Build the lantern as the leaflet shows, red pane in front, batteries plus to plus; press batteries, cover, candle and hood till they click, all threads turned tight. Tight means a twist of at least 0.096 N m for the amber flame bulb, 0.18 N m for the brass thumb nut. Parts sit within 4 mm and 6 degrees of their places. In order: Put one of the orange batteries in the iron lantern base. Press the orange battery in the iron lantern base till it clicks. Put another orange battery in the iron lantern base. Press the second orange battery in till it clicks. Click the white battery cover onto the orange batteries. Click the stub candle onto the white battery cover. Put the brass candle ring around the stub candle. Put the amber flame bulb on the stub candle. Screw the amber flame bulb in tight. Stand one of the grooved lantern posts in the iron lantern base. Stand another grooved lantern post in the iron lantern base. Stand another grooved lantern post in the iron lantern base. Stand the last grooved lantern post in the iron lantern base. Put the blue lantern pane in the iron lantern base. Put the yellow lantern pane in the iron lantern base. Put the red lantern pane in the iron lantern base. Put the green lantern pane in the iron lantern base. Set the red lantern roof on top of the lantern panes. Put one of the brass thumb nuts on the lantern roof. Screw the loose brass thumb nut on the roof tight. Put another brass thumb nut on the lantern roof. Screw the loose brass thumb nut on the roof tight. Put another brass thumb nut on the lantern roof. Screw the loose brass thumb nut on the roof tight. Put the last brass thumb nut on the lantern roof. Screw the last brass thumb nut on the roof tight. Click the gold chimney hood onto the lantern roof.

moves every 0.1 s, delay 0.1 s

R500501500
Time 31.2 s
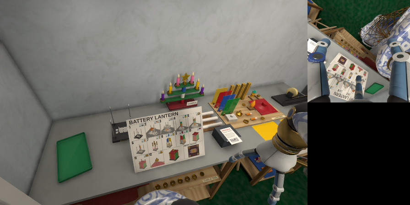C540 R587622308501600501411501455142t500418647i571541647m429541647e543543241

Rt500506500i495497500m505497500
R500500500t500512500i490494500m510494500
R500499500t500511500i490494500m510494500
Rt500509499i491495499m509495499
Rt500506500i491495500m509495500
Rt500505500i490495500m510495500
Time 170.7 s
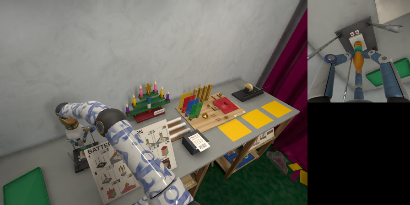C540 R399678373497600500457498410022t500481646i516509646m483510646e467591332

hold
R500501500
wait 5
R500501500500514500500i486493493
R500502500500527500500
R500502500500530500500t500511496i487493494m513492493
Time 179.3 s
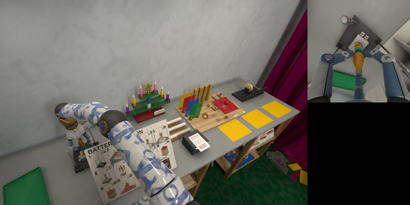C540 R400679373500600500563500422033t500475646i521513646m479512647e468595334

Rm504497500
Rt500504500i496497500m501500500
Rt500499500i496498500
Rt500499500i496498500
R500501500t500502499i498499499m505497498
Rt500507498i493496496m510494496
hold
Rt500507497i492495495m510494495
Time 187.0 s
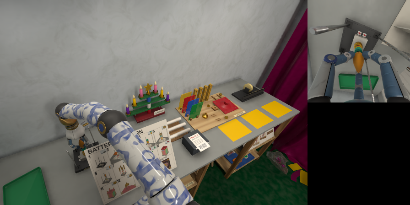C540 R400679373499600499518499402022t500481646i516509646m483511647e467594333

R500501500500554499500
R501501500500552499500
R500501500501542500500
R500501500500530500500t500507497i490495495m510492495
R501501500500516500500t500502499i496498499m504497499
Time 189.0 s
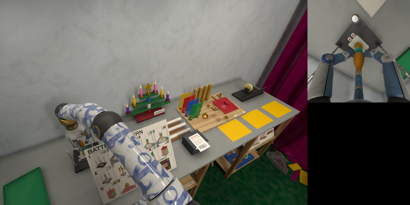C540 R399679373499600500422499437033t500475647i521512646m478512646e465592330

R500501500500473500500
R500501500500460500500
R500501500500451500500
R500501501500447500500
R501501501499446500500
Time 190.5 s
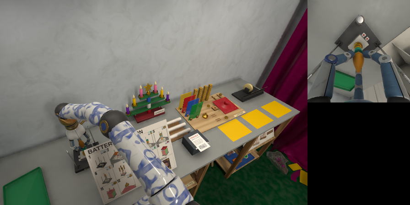C540 R400679373500600500567500425026t500479647i516510647m480512647e468596334

Rt500506498i496497498m507496498
Rt500510496i492495495m511493495
Ri491495495m511493495
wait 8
R500501500500513500500
R500501499500527500500
R500501499500540500500
R500501499500549500500t500510496i489494494m511492494
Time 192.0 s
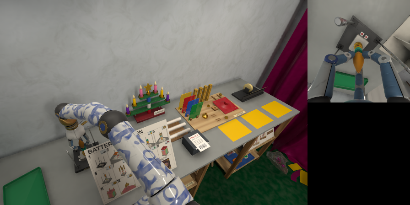C540 R400679373500600499545500411023t500481646i516509646m482511646e468595334

R500501499500553500500t500511496i488493494m512491494
R500501499500554499500t500511495i487493493m513490493
R499501499500555499500
R499501499500553500500
R499501499501542500500
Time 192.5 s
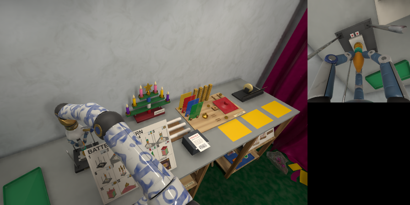C540 R399679373500600499450499413022t500481646i516509646m482511646e465594331

R500501500500529500500t500509496i490495495m509493495
R500501500500515500500t500503499i496498499m503498499
R500501500500505500500t500499500i501500500m500501500
Rt500499500i501501500m499501500
Rt500498500i501501500m498501500
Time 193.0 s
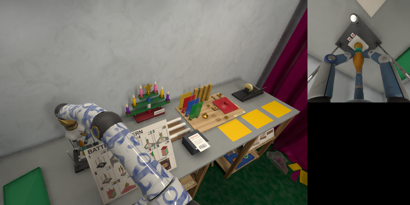C540 R399679372499600500422499437026t500479647i517509646m481512646e464592330

Rt500498500i502502500m498501500
Rt500497500i503502500m497501500
Rm499500500
Ri502502500
Rt500499500
Ri501501500
Rm499500500
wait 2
R500501500500488500500
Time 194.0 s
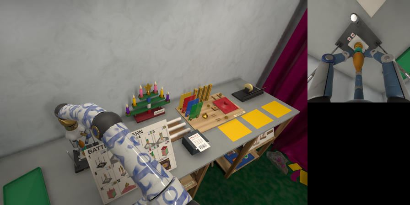C540 R399679372499600500422499437033t500475647i521512647m478513646e464592330

R500501500500473500500
R500501501500460500500
R501500501500451500500
R501501501500447500500
R501501500500446500500
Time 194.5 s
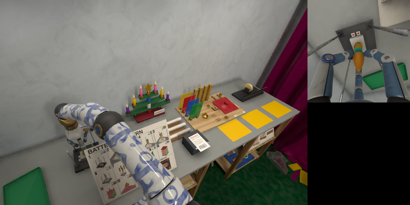C540 R399679373500600500476500403033t500475647i521512647m478513646e465593331

R500501500499446500500
R500501501499447501500
R500501501500458501500
R501501500500471500500t500503500i498499500m502499500
R500501500500485500500t500506500i496498500m504498500
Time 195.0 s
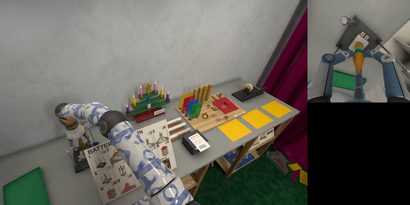C540 R399679373500600500560500420033t500475647i521512647m478513646e468595334

R500501500500495500500
Rt500506500i496498500m504498500
Rt500501500i496497500m499500500
Ri496497500
Rt500505498i497498499m504498499
Rt500510496i493496496m510495496
Rt500511495i491495494m512494495
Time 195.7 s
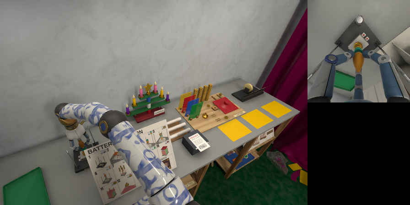C540 R400679373500600500566500425024t500480647i516509647m481511647e468596334

Ri491495495
Rt500510496m510494496
Ri491494495m510493495
Rt500511496i490493495m511492495
Rt500512495i489493494m512492494
hold
Ri488493494m513492494
Ri488492494
hold
Ri488492493m513491493
R500501499500502500500
R500501498500512500500
R500501498500525500500
R500501498500539500500
R500501498500550500500
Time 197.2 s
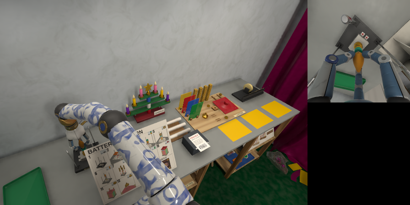C540 R399679373500600500551500414022t500481647i516508646m482510646e468595334

R500501498500554500500
R499501498500555499500
R499501498500555499500
R499501498500553500500t500513494m511491494
R499501498500542500500
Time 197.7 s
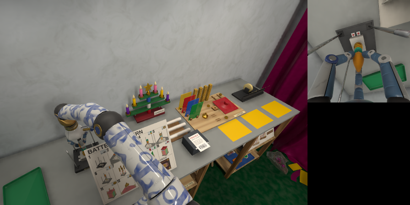C540 R399679372500600500459500409022t500481647i516508646m482510646e465593331

R499501499500530500500t500510496i491495496m509493496
R499501499500516500500t500503499i497498499m503498499
Rt500499500i501500500m500501500
R500501499499501500500t500499500i501501500m499501500
Rt500499500i502501500m499501500
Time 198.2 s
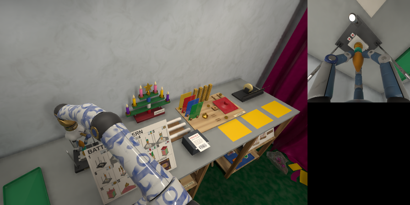C540 R399679372500600500422500437024t500479648i517508646m481510647e464592329

Rt500499500i502502500m498501500
Rt500497499i504502500m497502499
Rt500497499
Rm499501500
Ri501501500m501500501
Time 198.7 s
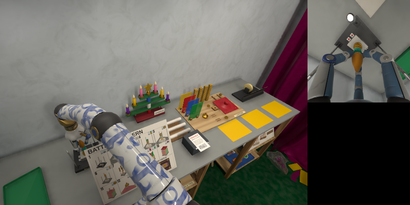C540 R399679372500600499422499437032t500475647i520510646m478512646e464593329

Ri501501500m501500501
R500501500i501502500
Rt500501500
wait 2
R501501501500487500500
R501501502500473500500
R501501502500460501500
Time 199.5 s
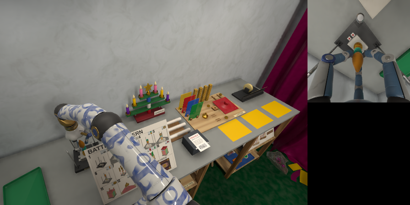C540 R399679372500600499431500428033t500475647i522513646m479512647e464593330

R500501500500451501500
R500501500500447500500
R500501500500446500500
R500501500500446501500
R501501500500448501500
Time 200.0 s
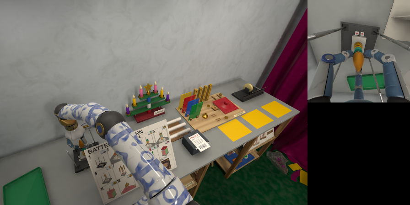C540 R399679373500600500516500401033t500475647i522513646m479512647e466594332

R500501500500458500500
R500501500500470500500t500503500i498499500m503499500
R500501500500484500500t500506500i496498500m505497500
hold
Rt500501500i496498501m505497500
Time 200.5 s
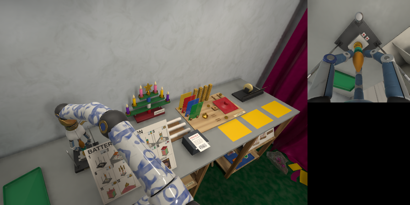C540 R399679373500600500567500426028t500478647i520511646m481511647e468595334

Ri496498500m500500499
Ri496497500m500500499
R500501500t500502499i499499499m502499499
Rt500506497i495497497m508495497
Rt500510496i491495495m512493495
Ri490494495m512493495
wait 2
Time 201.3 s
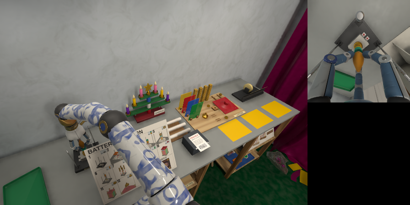C540 R399679373500600500566500425023t500479646i516509646m483510647e468595334

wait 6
R500501501500513500500
R501501502500527500500
R501501502500540500500e500499499
R501501501500549500500t500509497i489494495m511491494
R501501501500554499500t500510496i487494494m513490493
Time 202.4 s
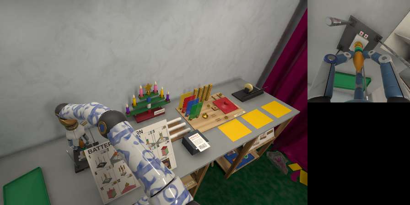C540 R399679373499600499537500407023t500480646i517509646m484511647e467595334

R501501501500555499500t500511495i486493493m514489492
R500501501501555499500
R501501501501552499500
R501501501500542500500t500510496i486492493
R501501501500530500500t500508497i489494495m511492495
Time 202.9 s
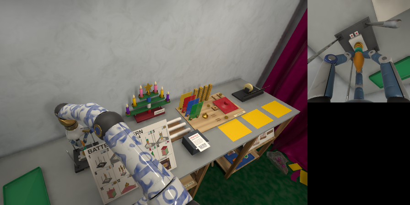C540 R399679373500600500443500418022t500481646i516510646m484511647e465594331

R501501501500516499500t500503499i496498498m504497498
Rt500499500i501500500m499500500
R501501501t500499500i501501500m499500500
Rt500498500i501501500m498500500
Rt500497500i501501500m498500500
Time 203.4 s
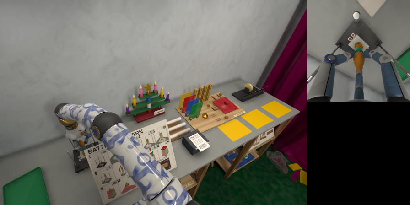C540 R399679373500600499422500437026t500479647i518511647m483512647e464594330

Rt500497500i502501500m497501500
Ri502501499
hold
Rm498501500
Rt500499500m499500500
Ri501500501
hold
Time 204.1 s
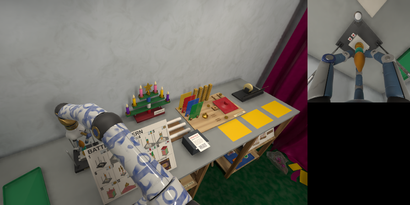C540 R399679373500600499422500437034t500475647i521513646m479513647e464594330

hold
R500501499500488501500
R500501498500473501500
R500501499500460500500
R500500500500451500500
R500501500500447500500
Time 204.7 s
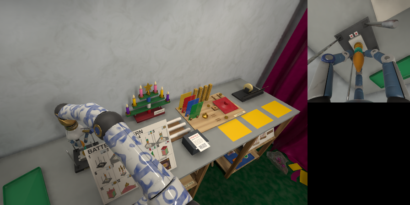C540 R399679373500600500457500410034t500475647i522513647m479513647e465593331

R501501500500446500500
R501501501499446500500
R500501501499448501500
R500501501500458501500
R500501500500470500500t500503500i497498500m503497500
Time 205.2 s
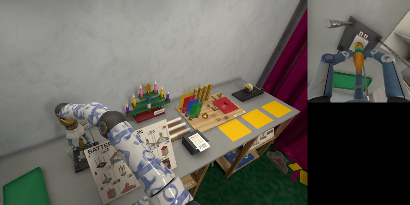C540 R399679373500600499550499413034t500475647i522513647m479513647e467596334

R500501499500484500500t500505500i495497500m505496500
Rt500505500i495497500m505496500
Rt500505500i495497500m506497499
Rt500501500i495497500m501499499
Rt500503498i496497498m506497497
Rt500507497i491495495m511494495
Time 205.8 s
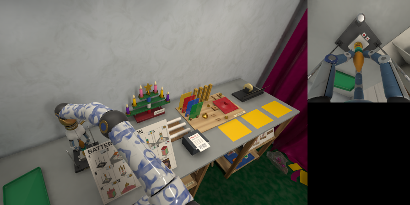C540 R399679373500600500566500425025t500479647i517510648m481510648e468596334

Rt500509496i490494494m513493494
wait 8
R500501500500513500500
R501501500500527500500
R501501500500540500500
R500501500500549500500t500510496i488494494m513491493
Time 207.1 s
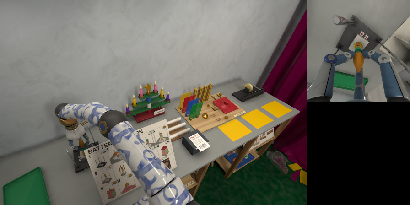C540 R399679373499600499544500410023t500480646i516509647m483510647e468595334

R500501500500553499500t500511495i487493493m514490492
R500501499500554499500i486493492m515490492
R500501499501554499500
R500501500501552500500
R500501500500543500500i486493493
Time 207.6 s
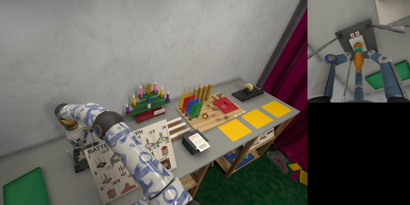C540 R399679373500600500450500413022t500481646i516509646m483510647e465593331

R501500500500530500500t500508497i489495495m511492495
R500501500500515500500t500503499i496498499m504497499
R500501499500505500500t500499500i501500500m499500500
Rt500499500
R500501500t500498499i501501499m499501499
